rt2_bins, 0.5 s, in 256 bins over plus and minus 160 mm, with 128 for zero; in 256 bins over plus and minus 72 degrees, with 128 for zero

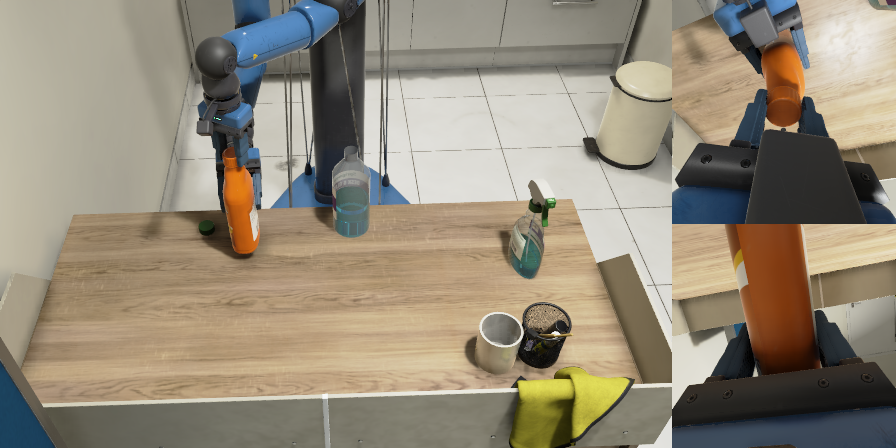R 572 -224 133, 93 7 -37, -8 100 0, 63. L 571 -226 268, 1 0 -100, 47 88 1, 38. Camera 1665 -28 1169, -70 0 -71, 3 100 -2

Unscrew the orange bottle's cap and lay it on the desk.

0 128 128 127 128 128 120 103 128 127 128 127 128 208 254
